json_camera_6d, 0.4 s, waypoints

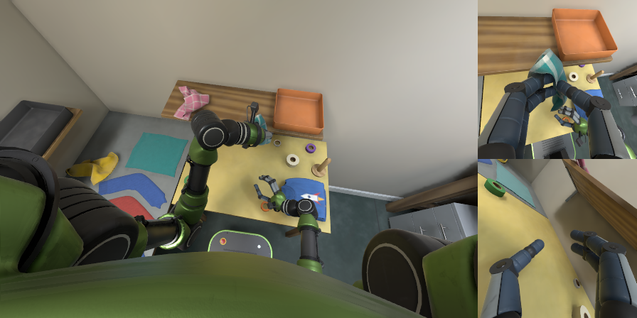R 98 111 848, -64 -66 39, 43 -73 -53, 41, tips 0 -29 145, 12 28 146, -12 28 146. L 71 -99 615, 35 -24 91, 90 34 -26, 0, tips 0 7 142, 12 -9 145, -12 -6 144. Base. Camera 957, 0 -46 -89
{"right": {"position": [0.098, 0.111, 0.848], "rotation": [-0.636, 0.175, -0.752, 0.426, -0.732, -0.531], "gripper": 0.041, "thumb": [0.000, -0.029, 0.145], "index": [0.012, 0.028, 0.146], "middle": [-0.012, 0.028, 0.146]}, "left": {"position": [0.071, -0.099, 0.615], "rotation": [0.244, -0.911, -0.334, 0.904, 0.338, -0.262], "gripper": 0.000, "thumb": [0.000, 0.007, 0.142], "index": [0.012, -0.009, 0.145], "middle": [-0.012, -0.006, 0.144]}, "base": [0.000, 0.000, 0.000]}

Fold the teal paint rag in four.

{"right": {"position": [0.100, 0.110, 0.851], "rotation": [-0.573, 0.051, -0.818, 0.531, -0.737, -0.417], "gripper": 0.041, "thumb": [0.000, -0.029, 0.145], "index": [0.012, 0.028, 0.146], "middle": [-0.012, 0.029, 0.146]}, "left": {"position": [0.057, -0.086, 0.649], "rotation": [0.477, -0.754, -0.451, 0.791, 0.592, -0.153], "gripper": 0.000, "thumb": [0.000, -0.008, 0.135], "index": [0.012, 0.006, 0.138], "middle": [-0.012, 0.005, 0.139]}, "base": [0.000, 0.000, 0.001]}
